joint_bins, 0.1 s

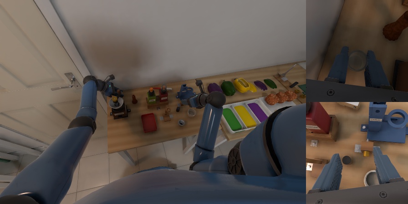R joints 27 -2 129 25 -97 147, 479 -313 126, 59 17 -79, 27 -96 0, 56. L joints 2 43 43 40 -84 91, 686 90 38, 7 -64 -77, -99 -11 0, 31. Torso joints 690. Base. Camera 100 -15 754, 54 -12 -83, -21 -98 0

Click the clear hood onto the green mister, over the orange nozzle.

128 128 128 128 128 128 152 127 126 145 128 117 138 56 128 128 128 128
